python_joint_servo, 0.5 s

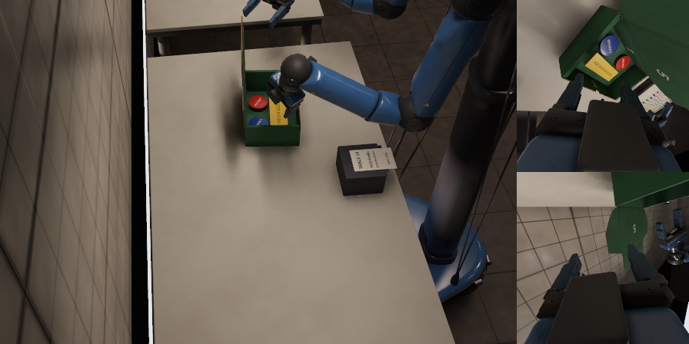R joints 37 7 89 75 -90 96, 531 -286 1079, 60 76 -26, -79 62 0, 88. L joints -9 5 110 25 -101 55, 477 58 1044, 14 -44 -89, 59 -69 43, 69. Torso joints 834. Base. Camera 544 1410 2299, 0 -66 -75, -100 1 0
right.servo_j([0.647, 0.115, 1.552, 1.310, -1.576, 1.672])
right.gripper.move(0.088)
left.servo_j([-0.158, 0.085, 1.927, 0.436, -1.764, 0.963])
left.gripper.move(0.069)
torso.move(0.834)
base.move(0.000, 0.000, 0.000)

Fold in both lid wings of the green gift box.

left.servo_j([0.198, 0.031, 1.887, 0.835, -1.730, 1.208])
